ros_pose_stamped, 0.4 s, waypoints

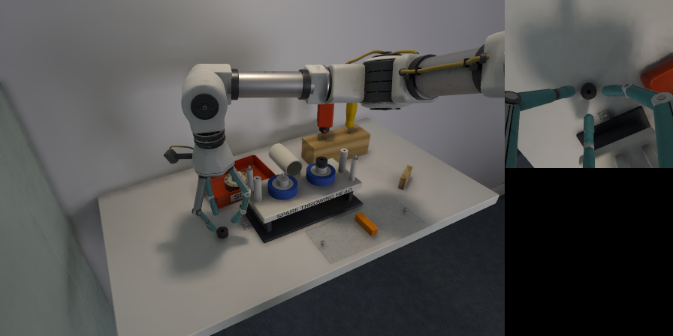R 540 -280 55, 0 0 -100, -21 -98 0, 43, tips 0 -28 199, 24 14 200, -25 14 199. Base. Camera 260 207 586, 31 -75 -58, -94 -35 -4
pose: {position: {x: 0.5403, y: -0.2798, z: 0.0546}, orientation: {x: 0.994, y: -0.105, z: 0.000, w: 0.001}}
gripper: {position: 0.0435}
thumb: {thumb_x: 0.0000, thumb_y: -0.0280, thumb_z: 0.1994}
index: {index_x: 0.0242, index_y: 0.0140, index_z: 0.1996}
middle: {middle_x: -0.0246, middle_y: 0.0143, middle_z: 0.1993}
base: {forward: 0.0000, left: 0.0000, turn_left: 0.000}

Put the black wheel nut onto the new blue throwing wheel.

pose: {position: {x: 0.5407, y: -0.2789, z: 0.0409}, orientation: {x: 0.994, y: -0.105, z: 0.001, w: 0.001}}
gripper: {position: 0.0428}
thumb: {thumb_x: 0.0000, thumb_y: -0.0275, thumb_z: 0.1995}
index: {index_x: 0.0242, index_y: 0.0141, index_z: 0.1995}
middle: {middle_x: -0.0240, middle_y: 0.0144, middle_z: 0.1992}
base: {forward: -0.0001, left: 0.0001, turn_left: 0.000}
